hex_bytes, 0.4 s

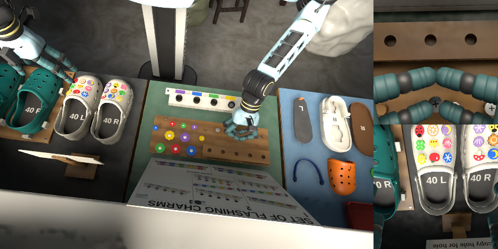R -353 470 329, 0 100 0, 99 0 -16, 112, tips 19 -66 131, 19 66 131, -19 66 131, -19 -66 131. L 227 664 201, -6 87 -49, -99 1 13, 0, tips 19 7 108, 19 -7 108, -19 -11 109, -19 11 109. Base. Camera 710, 6 93 35, 100 -6 0

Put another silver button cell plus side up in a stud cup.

8008008008008008000008008008008008008008008008008008008006BC94272E7CF80E86AFFF800800800800800800800800800800800800800800800
